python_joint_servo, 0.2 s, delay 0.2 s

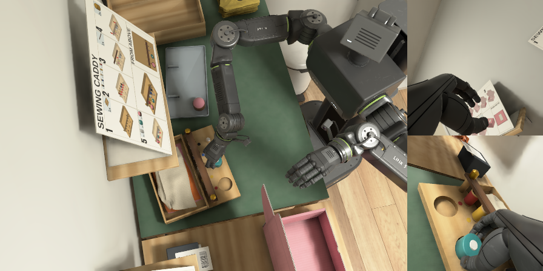R joints 98 24 -110 96 -120 53 -113, 571 -13 39, 0 0 -100, 94 34 0, 33, tips 13 15 104, 20 61 105, 5 61 105, -8 36 47, -18 35 43. L joints 147 66 -101 126 47 -68 72, 492 241 490, 84 4 -54, -54 -3 -84, 26, tips 13 -20 104, 18 -59 105, 4 -59 105, -11 -60 102, -23 -61 92. Torso joints 610. Base. Camera 776 379 1458, -14 -33 -93, -87 49 -4
right.servo_j([1.706, 0.422, -1.911, 1.683, -2.095, 0.930, -1.973])
right.gripper.move(0.033)
right.move_thumb(0.013, 0.015, 0.104)
right.move_index(0.020, 0.061, 0.105)
right.move_middle(0.005, 0.061, 0.105)
right.move_ring(-0.008, 0.036, 0.047)
right.move_little(-0.018, 0.035, 0.043)
left.servo_j([2.569, 1.153, -1.767, 2.202, 0.821, -1.186, 1.250])
left.gripper.move(0.026)
left.move_thumb(0.013, -0.020, 0.104)
left.move_index(0.018, -0.059, 0.105)
left.move_middle(0.004, -0.059, 0.105)
left.move_ring(-0.011, -0.060, 0.102)
left.move_little(-0.023, -0.061, 0.092)
torso.move(0.610)
base.move(0.000, 0.000, 0.000)

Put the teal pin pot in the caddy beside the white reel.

right.servo_j([1.692, 0.420, -1.917, 1.680, -2.113, 0.923, -1.964])
right.gripper.move(0.018)
right.move_thumb(0.014, 0.031, 0.101)
right.move_index(0.019, 0.053, 0.103)
right.move_middle(0.005, 0.053, 0.103)
right.move_ring(-0.009, 0.035, 0.048)
right.move_little(-0.018, 0.035, 0.042)
left.move_index(0.018, -0.058, 0.105)
left.move_ring(-0.011, -0.059, 0.102)
